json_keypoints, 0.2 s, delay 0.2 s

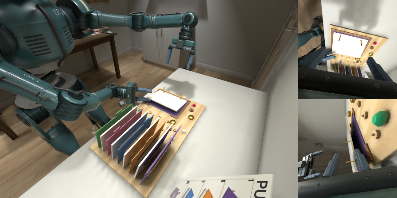R 437 173 59, 94 31 -11, -5 -18 -98, 41. L 545 317 192, -11 -36 -92, 96 -28 -1, 110. Base. Camera 664 -380 522, -30 72 -63, 93 37 -2
{"right": {"points": [324.2, 135.7, 72.5, 438.9, 178.9, 89.1, 435.6, 168.0, 29.6]}, "left": {"points": [557.8, 361.0, 302.7, 607.1, 299.3, 191.4, 482.1, 335.2, 192.1]}, "base": [0.0, 0.0, 0.000]}

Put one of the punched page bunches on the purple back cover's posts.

{"right": {"points": [298.2, 126.0, 98.9, 413.0, 169.9, 113.3, 409.3, 157.2, 54.3]}, "left": {"points": [557.5, 361.2, 303.1, 606.8, 299.5, 191.8, 481.9, 335.4, 192.5]}, "base": [-0.2, 0.0, 0.000]}
